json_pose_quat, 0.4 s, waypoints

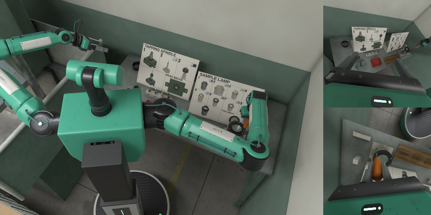R 167 -725 1080, -1 0 -100, 5 100 -1, 25. L 562 43 1345, 23 -78 -58, -85 -45 27, 110. Base. Camera -562 -188 2283, 59 -5 -81, -9 -100 -1
{"right": {"position": [0.167, -0.725, 1.080], "rotation": [0.005, -0.027, -1.000, 0.002], "gripper": 0.025}, "left": {"position": [0.562, 0.043, 1.345], "rotation": [0.331, 0.792, -0.404, 0.317], "gripper": 0.110}, "base": [0.000, 0.000, 0.000]}

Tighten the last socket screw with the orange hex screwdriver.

{"right": {"position": [0.167, -0.725, 1.082], "rotation": [0.006, -0.019, -1.000, 0.004], "gripper": 0.000}, "left": {"position": [0.562, 0.043, 1.346], "rotation": [0.331, 0.791, -0.404, 0.318]}}
